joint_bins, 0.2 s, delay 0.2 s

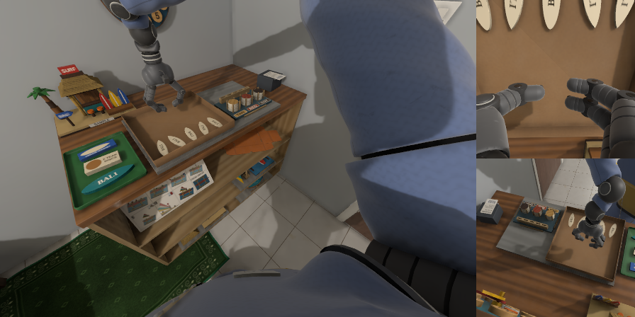R joints 122 3 -117 82 -69 35 54, 818 128 87, 0 0 -100, -40 91 0, 31, tips 0 -28 159, 15 25 160, -15 26 160. Torso joints 462. Base. Camera 139 -17 455, 65 -16 -75, -23 -97 0

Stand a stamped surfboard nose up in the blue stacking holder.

127 127 127 127 128 128 127 51 128 128 128 128 128 128 128 128 128 128 91 111 128
